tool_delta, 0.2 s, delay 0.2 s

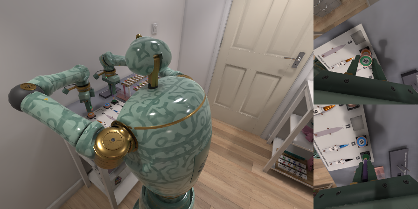R -263 525 843, 0 100 -1, -82 0 58, 11. L -364 543 696, 0 100 0, -27 0 96, 36. Base. Camera 625, 2 59 81, 100 -3 0

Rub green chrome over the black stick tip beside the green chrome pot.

R499504519500500500489 L500500500500500500486 B500500500
